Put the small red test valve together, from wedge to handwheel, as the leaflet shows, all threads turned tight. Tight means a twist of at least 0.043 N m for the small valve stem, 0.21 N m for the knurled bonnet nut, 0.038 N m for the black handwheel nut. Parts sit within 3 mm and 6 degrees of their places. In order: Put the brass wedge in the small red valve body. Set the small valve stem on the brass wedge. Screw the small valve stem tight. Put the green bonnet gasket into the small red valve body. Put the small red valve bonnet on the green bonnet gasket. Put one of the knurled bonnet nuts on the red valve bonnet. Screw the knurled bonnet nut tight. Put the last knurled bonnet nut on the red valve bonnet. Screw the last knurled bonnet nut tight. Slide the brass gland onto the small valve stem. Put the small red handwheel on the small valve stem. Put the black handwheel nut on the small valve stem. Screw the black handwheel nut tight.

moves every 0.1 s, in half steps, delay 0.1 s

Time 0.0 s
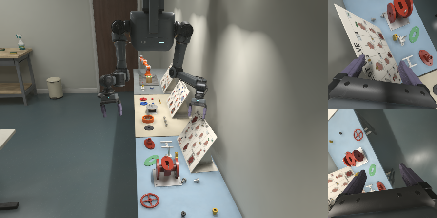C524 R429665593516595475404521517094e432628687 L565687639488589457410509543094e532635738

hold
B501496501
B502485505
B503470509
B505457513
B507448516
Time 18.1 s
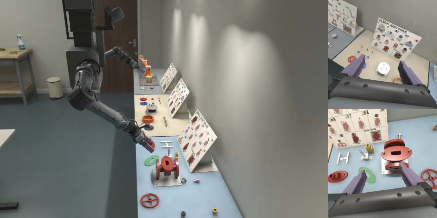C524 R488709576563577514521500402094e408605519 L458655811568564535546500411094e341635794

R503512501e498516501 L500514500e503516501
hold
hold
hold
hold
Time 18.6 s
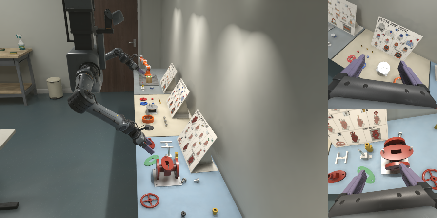C524 R489711576563577514521500402094e408609519 L458657811568564535545500411094e342639795

hold
R520506514501502502460
R544512531499502503460
R564516546499502503460
R575520553500504504500
R581520557500504504460
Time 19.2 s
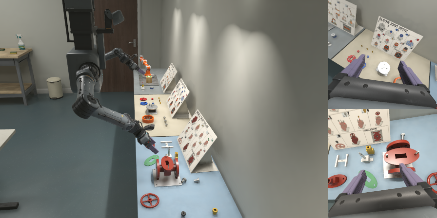C524 R497714582562578513520500402092e413618521 L458657811568564535546500411094e342639795

R582520559498504505471
R581522557498504505500
R581522557500504504500
R573518552500504504500
R562516545500504504500
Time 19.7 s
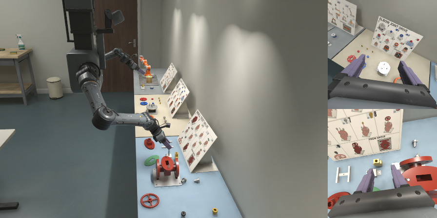C524 R520720598559580510516500401048e431640535 L458657811568564535546500411094e342639795

R544512533
R526506518499502503500
R511504507
hold
hold
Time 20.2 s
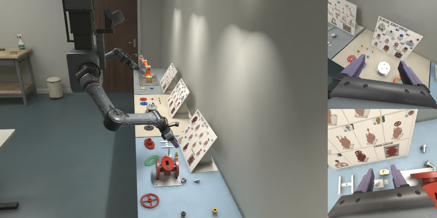C524 R531722606556582508514500401048e440647545 L458657811568564535546500411094e342639795

hold
hold
R504518500499502498500
R511538500499504498500
R510544503500506500500
R509540501
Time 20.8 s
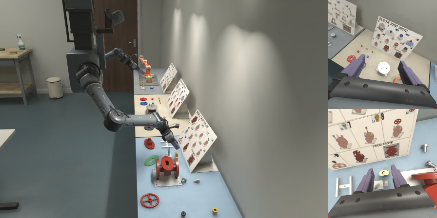C524 R532727606557582507513500401048e440649547 L458657811568564535546500411094e342639795

R506540500
R504538499
R503530501
R501520502
R500514500
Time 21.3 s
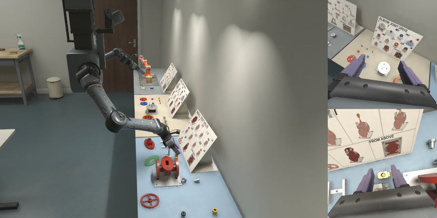C524 R534737606557582506511500401048e441653552 L458657811568564535546500411094e342639795

R500508500
R500504500
hold
hold
R500500500500502500460
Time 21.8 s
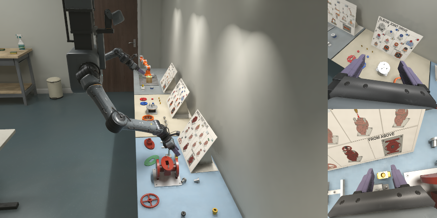C524 R534739606557582506511500401048e441653552 L458657811568564535545500411094e342639795

R500500500502502499460
R500500500502500499460
R499500498500500500460
R500498500498500501470
hold
